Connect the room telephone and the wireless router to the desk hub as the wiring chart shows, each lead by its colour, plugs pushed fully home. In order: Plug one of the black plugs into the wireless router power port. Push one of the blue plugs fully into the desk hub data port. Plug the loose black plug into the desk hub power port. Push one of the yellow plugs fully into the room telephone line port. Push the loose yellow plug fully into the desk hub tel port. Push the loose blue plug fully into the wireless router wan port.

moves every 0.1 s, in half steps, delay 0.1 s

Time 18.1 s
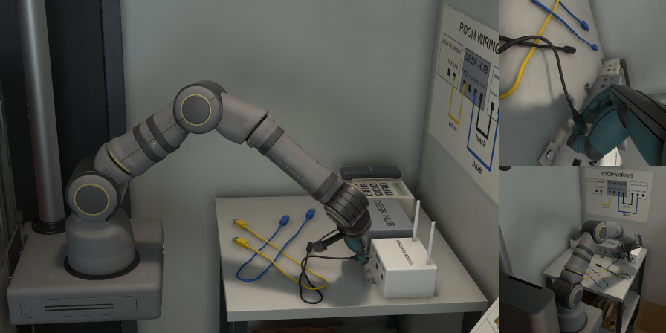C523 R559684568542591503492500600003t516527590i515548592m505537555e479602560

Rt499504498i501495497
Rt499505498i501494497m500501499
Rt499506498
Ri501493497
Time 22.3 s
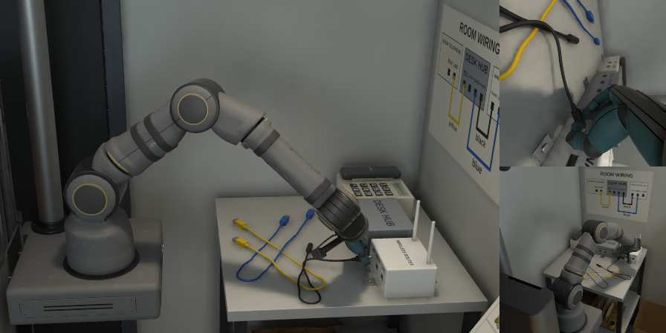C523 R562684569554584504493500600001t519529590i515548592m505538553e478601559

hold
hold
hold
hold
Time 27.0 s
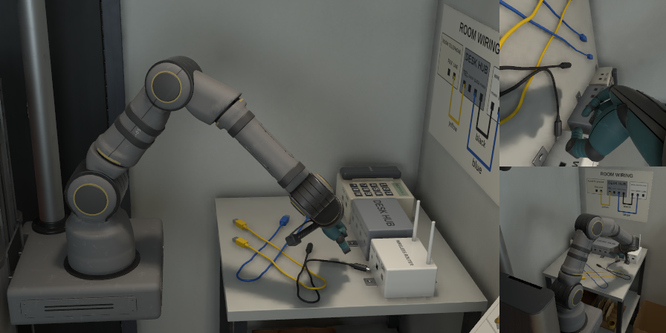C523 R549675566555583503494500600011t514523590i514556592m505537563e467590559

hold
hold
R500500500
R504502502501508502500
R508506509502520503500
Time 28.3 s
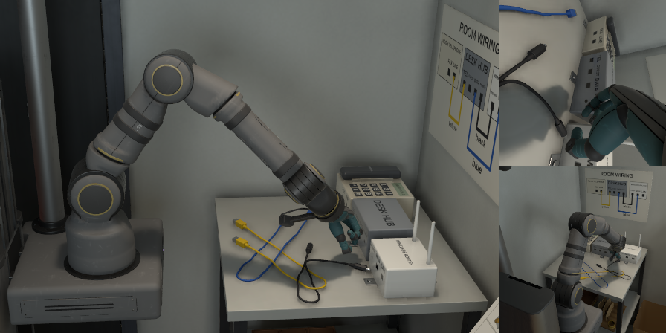C523 R555680571541589480545500589011t514523590i514556592m505537563e465589565

R503500501500504500500
hold
hold
hold
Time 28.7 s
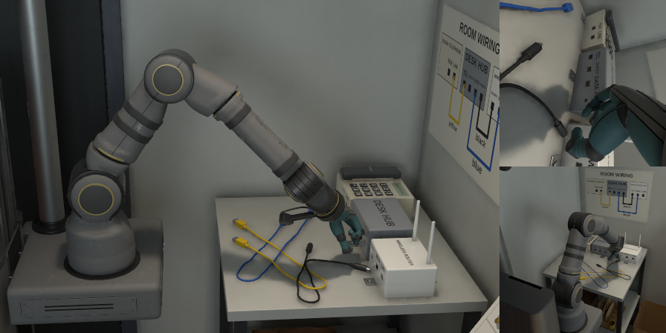C523 R555680571540589478548500588011t514523590i514556592m505537563e465589566

R507512496500496500500
R514528491500492500500e526518488
R519544488500490500500e538528485
R519550488500490500500
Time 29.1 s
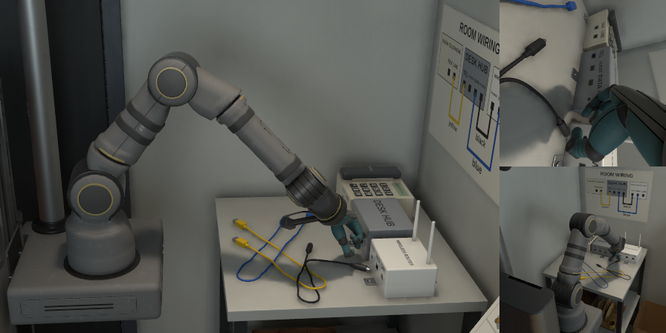C523 R557684571541589480545500589011t514523590i514556592m505537563e469591564

R514546491
R507534496t500503500i500497500
R503520498t500505500i500495500
Ri500495500
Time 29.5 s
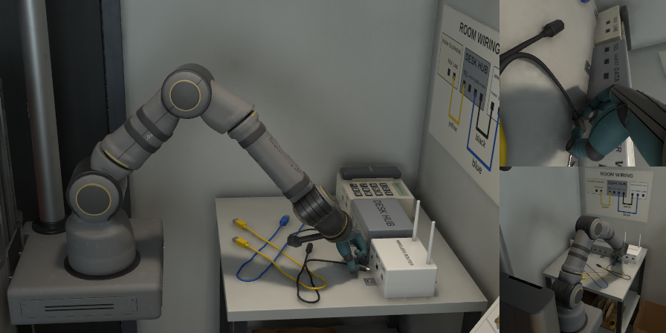C523 R559691570541589481542500591008t514525590i515554592m505537563e473595563

Ri501495500
R499502498i500495500
Rt500501500i500495500
Rt500499499i500499499
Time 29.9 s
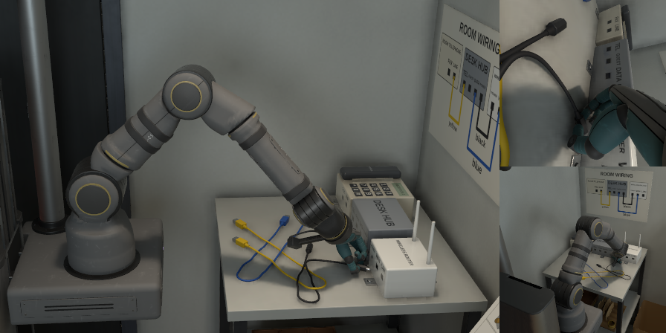C523 R559691570541589481542500591004t514527591i515550592m505537563e473596563

Rt501502498i501497498m500500498
Rt501505497i501495497m500500497
hold
Rt501506498i501494498m500500497
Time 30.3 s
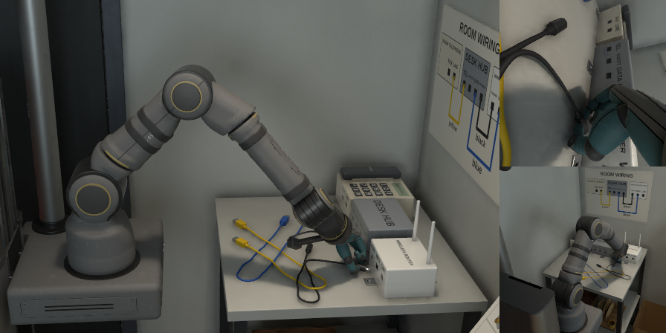C523 R559691570541589481542500591003t515527589i515549591m506537560e473596563

hold
Rm500500497
Rt500506498i501493498
Ri501493497m500500497
hold
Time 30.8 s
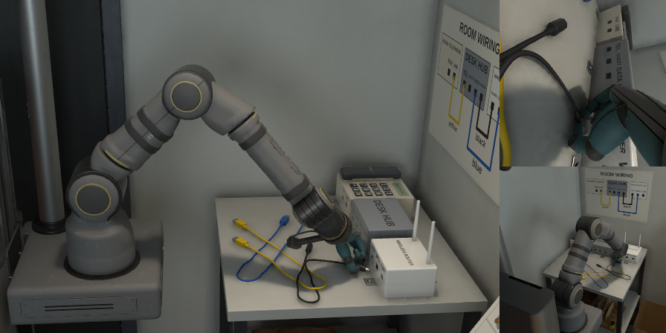C523 R559691570541589481542500591002t515527590i515548591m506537556e473596563

R499498498
R492488498t501507497m500500498
R485474498500498500500
R476462499501486502500t501504498i501495498m500501498
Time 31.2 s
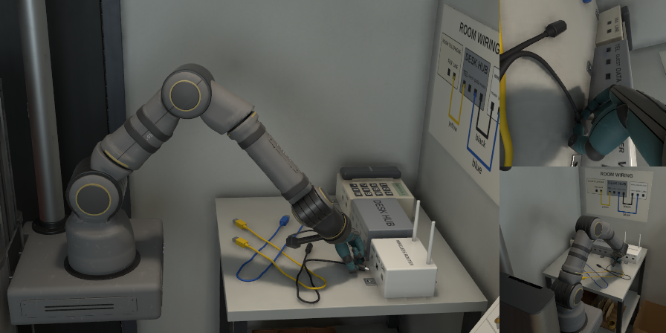C523 R558689570541589481542500591002t515527590i515548592m506537554e472594563

R471460499499472503500t501503499i501497499m500501499
R468464501500458504500m500500501
R469470500500450504500t500503499
R472474501500446504500i500496498
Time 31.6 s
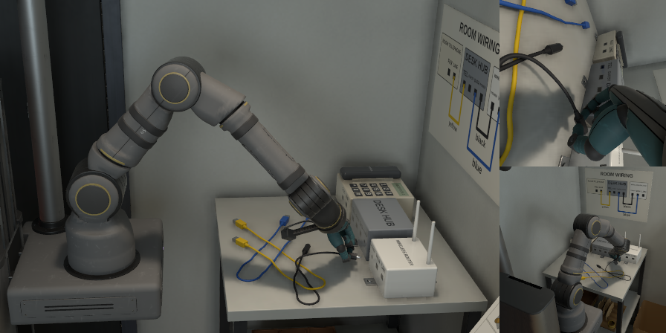C523 R553683570543590488526500597003t515527590i516548592m506537553e469592562

R475480502500446504500t500504498
R483486504500450504500t500504499
R492492503500458504500t500503499
R504500502501474502500
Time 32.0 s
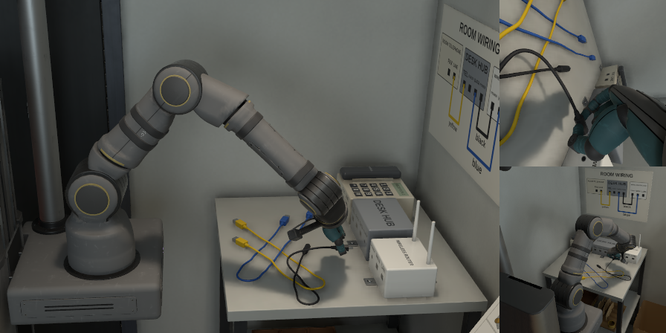C523 R549680571542591502494501600003t515527590i515548592m506537554e470593561

R508504502m500500501
R508504502
hold
hold
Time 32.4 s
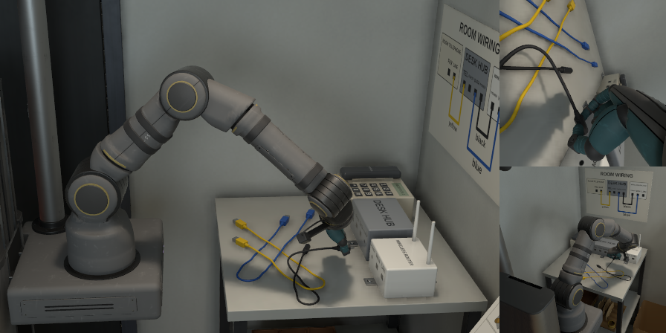C523 R550680572541591506486500599003t515527590i515548592m506537555e473595560

hold
R511504491
R523510483501502497500
R532516475
R532516475501504494500
